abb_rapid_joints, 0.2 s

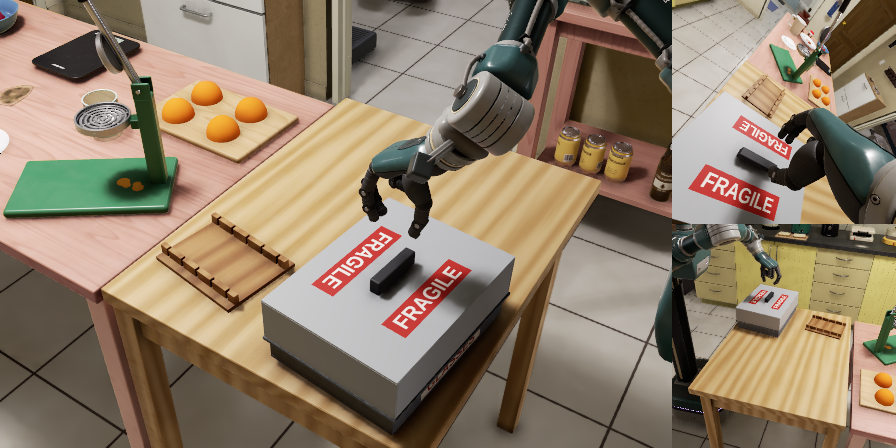R joints 121 21 -107 124 76 -85 114, 442 30 220, 1 -1 -100, 98 -19 1, 44, tips 15 17 124, 24 76 125, 7 76 125, -10 40 66, -22 39 59. Torso joints 632. Camera 130 726 832, 39 -67 -63, -87 -50 0
MoveAbsJ [120.6,20.7,-106.7,124.2,75.8,-84.6,114.1], vmax, fine, tool0;
g_MoveTo 43.8;
Set_thumb [15.1,17.3,124.4];
Set_index [23.8,76.2,125.3];
Set_middle [6.7,75.9,124.9];
Set_ring [-9.6,40.3,65.9];
Set_little [-21.6,39.4,59.3];
Set_torso [632.5];

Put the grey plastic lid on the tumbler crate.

Stop;
